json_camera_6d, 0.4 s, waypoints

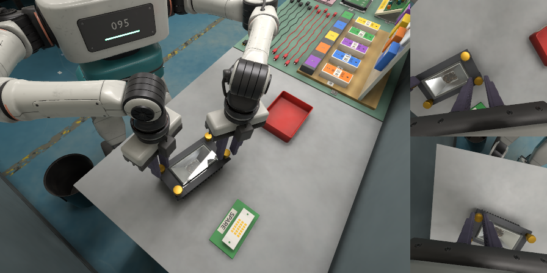R -113 78 581, -7 54 84, 55 -68 49, 21. L 58 41 620, -7 55 83, 92 -28 27, 30. Base. Camera 613, 7 -55 -84
{"right": {"position": [-0.113, 0.078, 0.581], "rotation": [-0.829, -0.498, 0.253, 0.554, -0.676, 0.486], "gripper": 0.021}, "left": {"position": [0.058, 0.041, 0.620], "rotation": [-0.383, -0.788, 0.482, 0.921, -0.284, 0.269], "gripper": 0.030}, "base": [0.000, 0.000, 0.000]}

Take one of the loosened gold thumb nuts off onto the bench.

{"right": {"position": [-0.113, 0.078, 0.580], "rotation": [-0.907, -0.383, 0.173, 0.414, -0.747, 0.521], "gripper": 0.036}, "left": {"position": [0.058, 0.040, 0.620], "rotation": [-0.235, -0.823, 0.517, 0.969, -0.157, 0.190], "gripper": 0.000}, "base": [0.000, 0.000, 0.000]}
